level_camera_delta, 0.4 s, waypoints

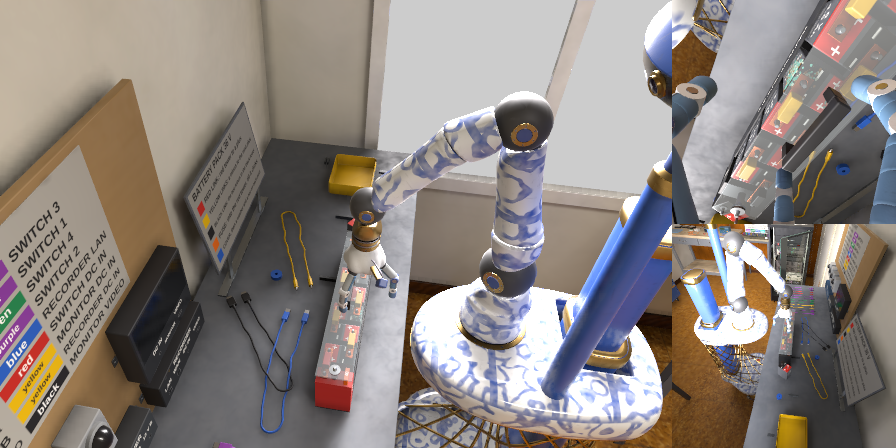R 78 914 780, 1 100 0, -99 1 17, 121, tips 0 -68 146, 60 34 147, -59 34 147. Base. Camera 1075, 1 67 74, 100 -2 0

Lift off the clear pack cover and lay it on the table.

R500500500500500500479t500501500i485492502m514492502
